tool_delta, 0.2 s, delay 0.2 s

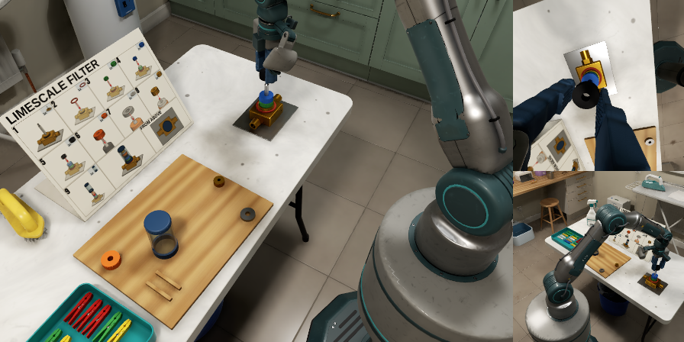R 35 717 947, 0 100 -1, 44 -1 -90, 39. Base. Camera 876, 0 76 65, 100 0 0

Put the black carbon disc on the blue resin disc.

R499500508500500500492 B500500500
